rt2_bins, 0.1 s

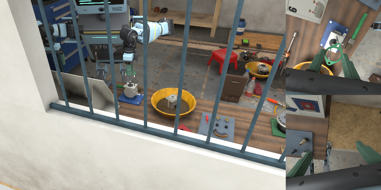R 435 -284 167, -1 -1 -100, 0 -100 1, 110. L 585 192 191, 1 0 -100, -99 15 -1, 43. Base. Camera 1686 266 846, -80 0 -60, 0 100 -1

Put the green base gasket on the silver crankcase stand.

0 128 128 128 128 128 128 0 128 128 127 128 128 128 164 128 128 128
